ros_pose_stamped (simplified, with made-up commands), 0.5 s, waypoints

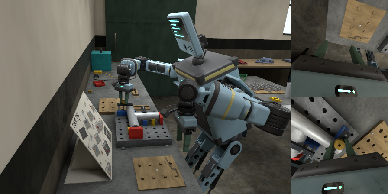R 490 -205 145, 0 0 -100, 72 -69 0, 33. L 390 467 215, 0 0 -100, -11 -99 0, 69. Base. Camera 742 1139 649, -27 -91 -33, -96 27 4
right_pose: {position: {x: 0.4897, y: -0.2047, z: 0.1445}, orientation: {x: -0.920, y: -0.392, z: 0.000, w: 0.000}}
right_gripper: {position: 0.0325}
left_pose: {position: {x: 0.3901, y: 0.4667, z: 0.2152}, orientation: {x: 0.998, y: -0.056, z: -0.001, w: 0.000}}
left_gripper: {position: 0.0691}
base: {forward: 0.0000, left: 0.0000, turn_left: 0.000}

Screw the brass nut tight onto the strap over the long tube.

right_pose: {position: {x: 0.4896, y: -0.2049, z: 0.1445}, orientation: {x: -0.981, y: -0.195, z: 0.000, w: 0.000}}
right_gripper: {position: 0.0225}
left_pose: {position: {x: 0.3901, y: 0.4666, z: 0.2152}, orientation: {x: 0.998, y: -0.056, z: -0.001, w: 0.000}}
base: {forward: -0.0001, left: -0.0001, turn_left: 0.000}
